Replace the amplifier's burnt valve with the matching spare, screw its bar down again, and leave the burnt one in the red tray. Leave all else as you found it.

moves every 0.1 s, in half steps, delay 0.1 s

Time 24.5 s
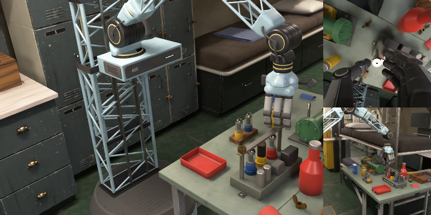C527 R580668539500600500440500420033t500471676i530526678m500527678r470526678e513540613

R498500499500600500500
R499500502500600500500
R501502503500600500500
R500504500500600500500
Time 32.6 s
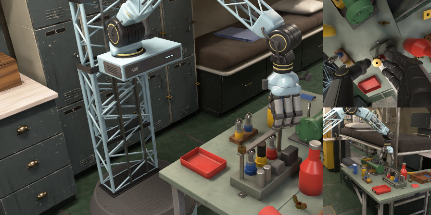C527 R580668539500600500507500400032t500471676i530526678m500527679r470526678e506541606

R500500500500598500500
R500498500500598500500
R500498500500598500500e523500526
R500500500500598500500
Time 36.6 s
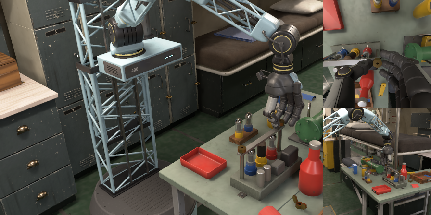C527 R581669538500600500571500570022t500477675i530517677m500522678r470518677e488550587

R500502504500404500500
R500502504500404500500e474524473
R498502504500406500500
R498502504500406500500
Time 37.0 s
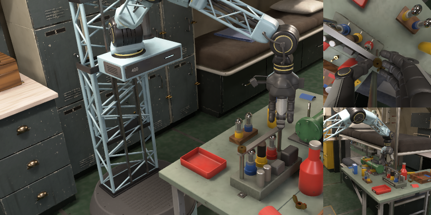C527 R581669539500600500511500599022t500477675i530517677m500522678r470518677e483555582

R498502504500404500500
R496502503501404503500
R496502503501406503500e483530477
R496502503500406500500
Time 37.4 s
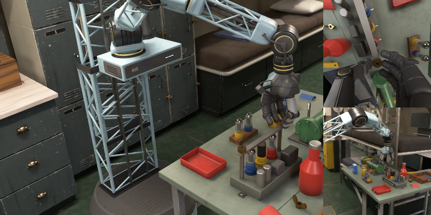C527 R581669539500600500446500584022t500477675i530517677m500522678r470518677e479560578

R495502502500420500500
R496502503500454500500
hold
hold
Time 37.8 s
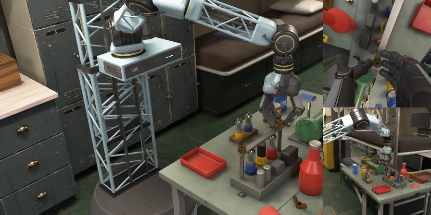C527 R581669539500600500415500552022t500477675i530517677m500522678r470518677e477562575

Rt500506499m500495499
R496500500500512500500t500502499m500498499
R496498500500542500500t500499500m500501500
R496498500502574501500i500501500r500501500
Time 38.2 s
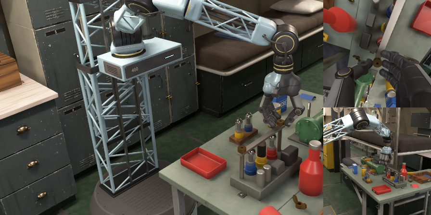C527 R581668539501600500417501556023t500476676i530517677m500522678r470518677e477561576

R499498502502592501500i500502500m500501500r500502500e516478517
R500498500500596500500t500499500m500502500
R500500500500596500500t500498500i500503500m500503500r500503500
R500498500500596500500t500497499i500504500m500503500r500504500
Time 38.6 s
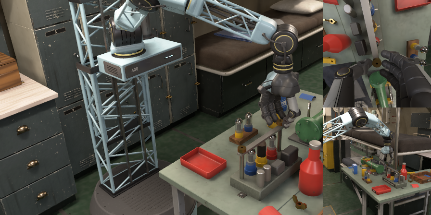C527 R581668539500600500467500594027t500474676i530519677m500524678r470520677e481556580

R502498501502594501500i500503500r500503500e521480520
R500500500500594500500t500498500i500505501r500503501
R500500500500594500500r500503501
R500498500500596500500r500503501
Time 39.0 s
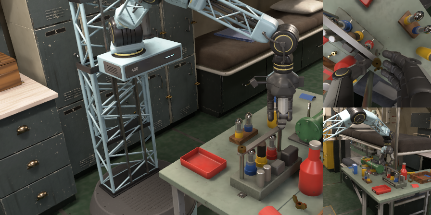C527 R581668539500600500533500594031t500472675i530524678m500526678r470524677e485551585

R502498501500596500500i500502500
R500500500500594500500e523486521
R500500500500594500500
R498498499500598500500
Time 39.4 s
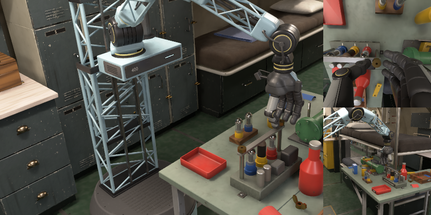C527 R581668539500600500585500553032t500471676i530526678m500526678r470526678e490548590

R498498499500598500500
R500498500500598500500
R500498500500598500500
R500500500501600498500
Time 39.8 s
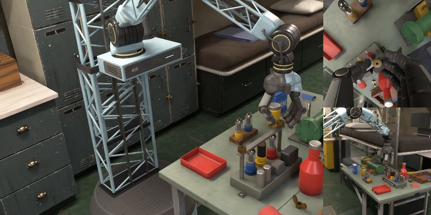C527 R581668539500600500600500494032t500471676i530526678m500526678r470526678e494545594

R499500502501598498500
R498498499500598500500e522492523
R498498499500598500500
R498500499500598500500
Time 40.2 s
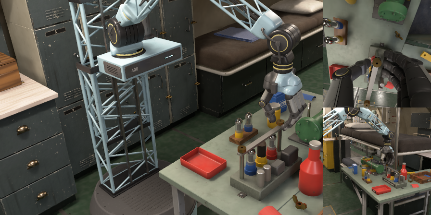C527 R581668539500600500566500425032t500471676i530526678m500526678r470526678e500542601

R498500499500598500500
R500500500502600501500
R500500500500600500500
R500500500500598500500
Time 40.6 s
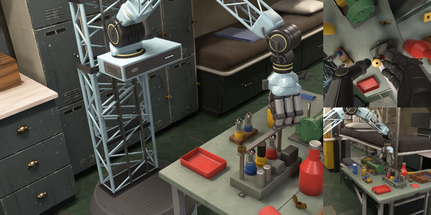C527 R580668539500600500510500400032t500471676i530526678m500526678r470526678e505541605

R499498502500598500500
R500498500500598500500
R500500500500598500500
R499502502500598500500
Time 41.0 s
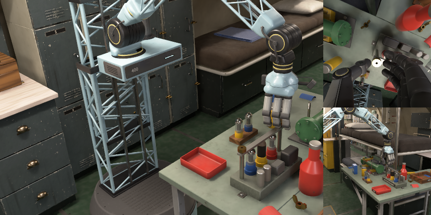C527 R580668538500600500436500423032t500471676i530526678m500526678r470526678e513541613

R499504502500598500500e526502523
R500506500500580500500
R500504500500544500500
hold
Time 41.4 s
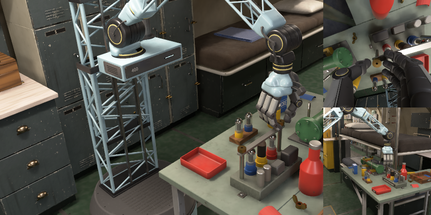C527 R580669539500600500403500474032t500471676i530526678m500526678r470526678e517541616

hold
hold
R500500500500498500500t500503500i500497500m500497500r500498500
R500500500500496500500t500505500i500495500m500495500r500496500
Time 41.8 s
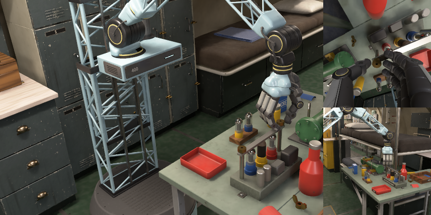C527 R580669539500600500403500476031t500472676i530526678m500526678r470525678e517541617

R498498499500494500500m500495500
R500500500500488500500t500501500i500499500m500499500r500501500
R500500500500456500500t500503499m500499500r500501500
R500500500500420500500t500506498i500499499m500498499r500499499
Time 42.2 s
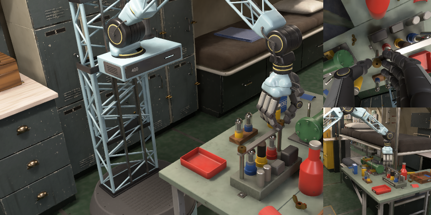C527 R580669539500600500407500462025t500475676i530522678m500523678r470524678e516541616

R499498497500402500500i500498499
R499498497500400500500t500506498i500497499m500496498r500497499
R498498499500402500500m500497499
R498500499498402499500r500498500
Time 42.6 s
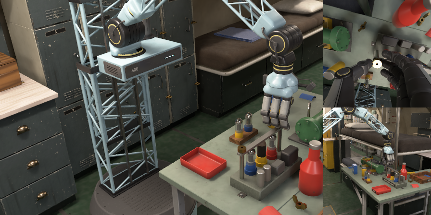C527 R581669539500600500453500412022t500477675i530520677m500522677r470521677e511541610

R498500499498402499500e467500469
R498498499500400500500
R498500499500400500500
R498500499500402500500
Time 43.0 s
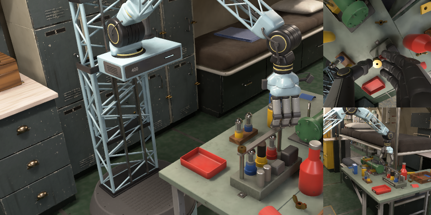C527 R581669539500600500513500401022t500477675i530520677m500522678r470520677e506541606

R498500499500402500500
R501500498500402500500m500496499
R501500498500402500500
R500500500500402500500
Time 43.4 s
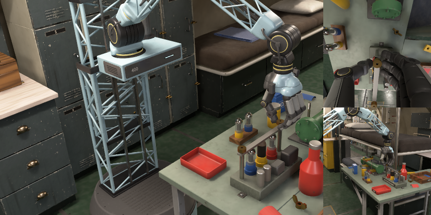C527 R581669539500600500580500439022t500477675i530520677m500522678r470520677e499543599

R500502500500400500500e469516468
R500500500500400500500
R502500501500402500500
R502502501500402500500
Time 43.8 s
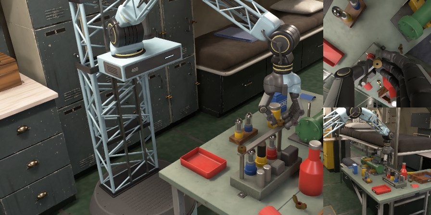C527 R581669539500600500600500505022t500477675i530520677m500522678r470520677e493546593

R502502501500400500500
R502502501500400500500e474522468
R502502501500402500500
R502502501500404500500
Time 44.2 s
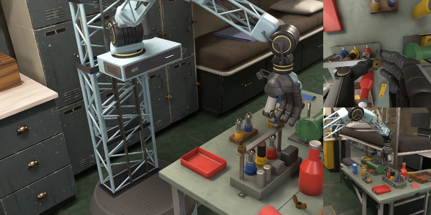C527 R581669539500600500572500569022t500477675i530520677m500522678r470520677e488550587

R502502501500404500500
R501502503500404500500
R499500502500404500500
R499500502500404500500e477526474
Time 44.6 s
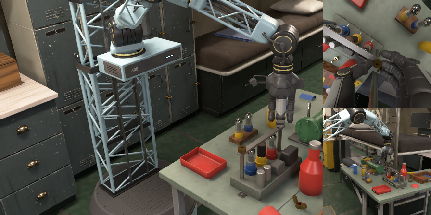C527 R581669539500600500513500599021t500477675i530520677m500522678r470520677e483554583

R499500502500406500500
R499498502500406500500
R499494502500406500500
R499492502500406500500e479524480
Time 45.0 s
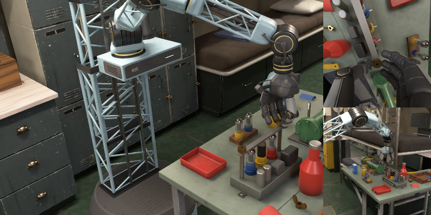C527 R581668539500600500448500585022t500477675i530520677m500522678r470520677e479559578

R497490501500408500500e479524480
R497490501500432500500e484516487
R499484502500468500500e493502496
R499488502500492500500
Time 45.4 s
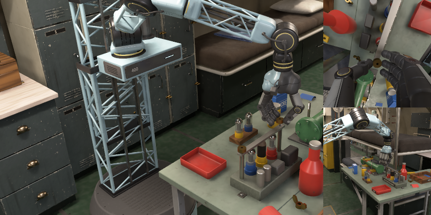C527 R581666539500600500415500552022t500478675i530520677m500522678r470520677e476562575

Rt500503499
Rt500501501i500501501m500497500r500501501
Rt500500501m500498500
R500498500t500501500m500497499
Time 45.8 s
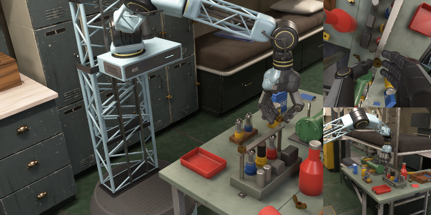C527 R581665539500600500415500552023t500477676i530520678m500522678r470521678e476561576

R500490500t500502499i500499500r500499500
R499480502
R485474510500506500500
R463474523500514500500m500497499
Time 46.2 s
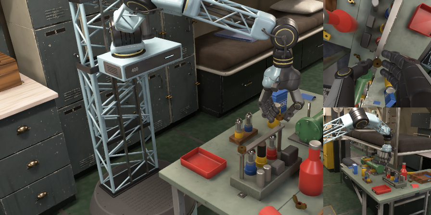C527 R580662540500600500415500553022t500477675i530520678m500522678r470520678e475559576

R436478539500524500500
R416486553500532500500
R404500562500538500500t500503499m500496499e426430533
R400512565502538501500i500499500r500499500e428436534
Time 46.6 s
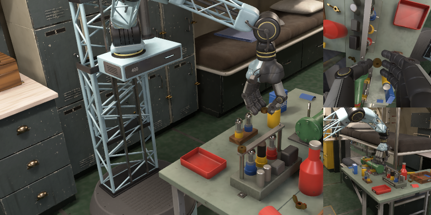C527 R567659548500600499426501567022t500477675i530520678m500522678r470520678e466549580

R403526564502538501500t500504499e439444533
R407540560502536501500t500505499m500495499e451452533
R414558556502534501500i500499500r500499500e464468526
R420572548502530501500e476482515
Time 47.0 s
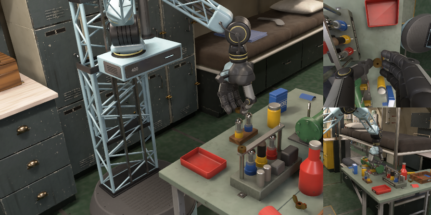C527 R545667562500600499448501586021t500478675i530519678m500523678r470519678e451535589

R433586541502526501500i500498500m500493499r500499500
R446596533502520501500t500503499i500499500m500494499
R462606525502514501500t500502500m500495499
R474608515500510500500t500501500i500501500r500501500
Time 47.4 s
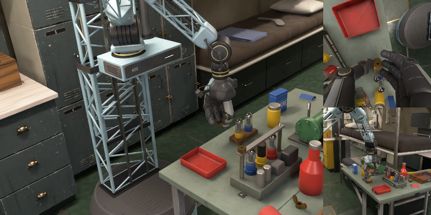C527 R534687569500600500462500592021t500478676i530518678m500523679r470518677e452537588

R484594509500506500500t500501500m500496498
R493572505i500502500e527538474
R496550503t500501499e519530481
R500534500m500497499r500501500e515522488
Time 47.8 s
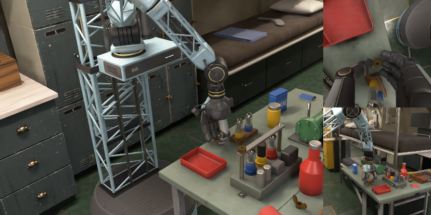C527 R531703571500600501464500593022t500477676i530519678m500522678r470519678e458545582

R500520500e511512492
Rt500502500e506506497
Rt500505499i500498500m500496500r500499500
Rt500506499m500495500r500498500
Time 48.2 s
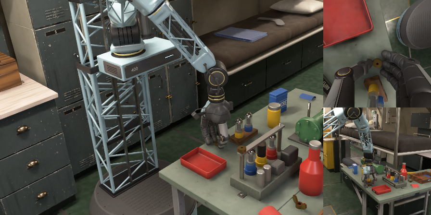C527 R531704571500600500464500593022t500477675i530519678m500522678r470520678e459545582

Rm500494499
Rt500503500m500497500
Rt500499500i500501500m500500499r500501500
Ri500502500m500501500r500502500
Rt500498500i500503500m500501500r500503500
R502494501t500497500i500503500m500501500r500503500
R502474501500502500500t500496500i500504500m500503500r500504500
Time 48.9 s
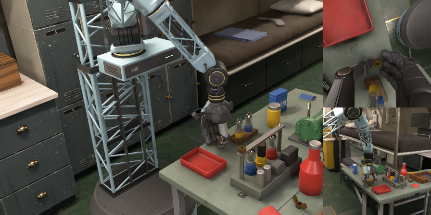C527 R531705571500600500464500593022t500477675i530519677m500523677r470520677e459545582

R503444495500512500500t500494500i500505500m500505500r500505500
R502416488500530500500t500496500i500505500m500504500r500505500
R502410474500548500500t500497501i500505501m500502501
R506418467500564500500r500502501e486456535
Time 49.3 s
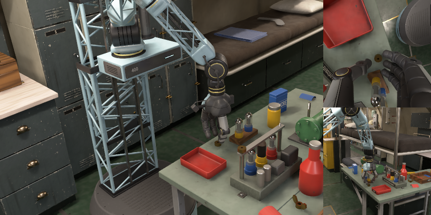C527 R532692569500600500478500598033t500472675i530525677m500528678r470526677e455536589

R506434463502572501500e496468529
R505448460502576501500
R504456462500576500500
R506462463500574500500
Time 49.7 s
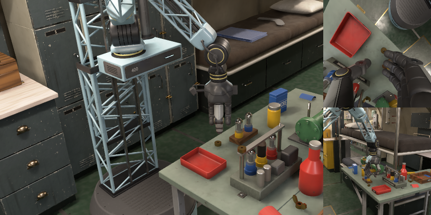C527 R533679561500600500529500596034t500471676i530527678m500528678r470527678e456530595

R506466463500574500500
R507472461500576500500
R507474461500576500500
R506474463500574500500
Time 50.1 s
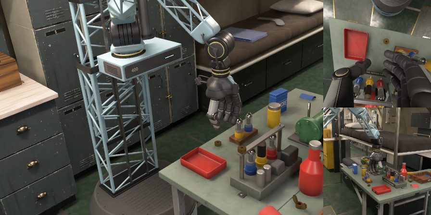C527 R534673553500600500574500567034t500471676i530527678m500528678r470527678e460527599

R504478462500574500500
R504480462500574500500
R507480461500576500500e521498507
R507482461500576500500e521500507
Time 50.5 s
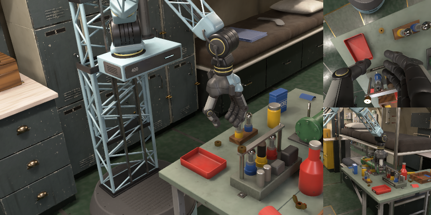C527 R535668545500600501598500520034t500471676i530527678m500528678r470527678e465526601

R504484462500576500500e524500506
R506484463498574499500e528500508
R506484463498574499500e528502506
R506486463500576500500e529506504
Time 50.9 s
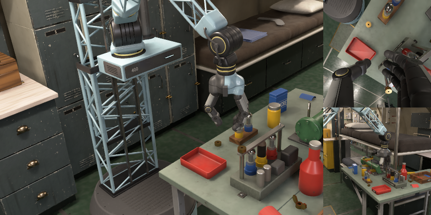C527 R536665538500600500596500473034t500471676i530527678m500528678r470527678e469526602

R506488463500576500500e530508502
R507490461500574500500
R506490463500574500500
R506492463500576500500
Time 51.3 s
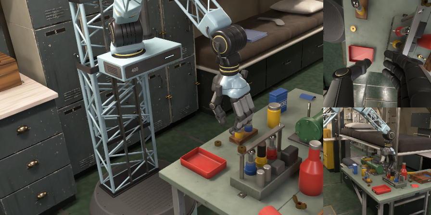C527 R538662529500600501564500423034t500471676i530527678m500528678r470527678e476528602

R504492462500576500500
R504492462500576500500
R507492461500574500500
R507494461499574502500
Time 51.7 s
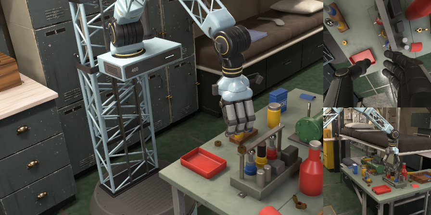C527 R539661521500600501514501401034t500471676i530527678m500528678r470527678e483531602

R506496463499574502500
R506496463498576499500
R504498462498576499500
R505500460500576500500
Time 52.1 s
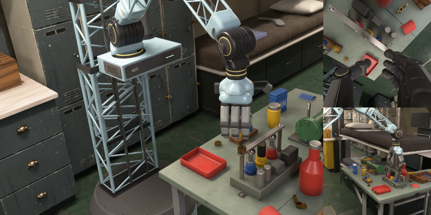C527 R540660514500600500462500408034t500471676i530527678m500528678r470527678e490535601

R506502463500572500500e524526488
R505504464500570500500
R503508472498556499500
R505514482500538500500
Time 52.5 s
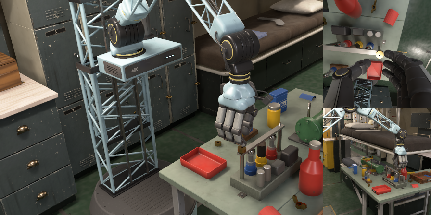C527 R541660506500600500421500438034t500471676i530527678m500528678r470527678e495541599

R503512490500520500500
hold
hold
hold
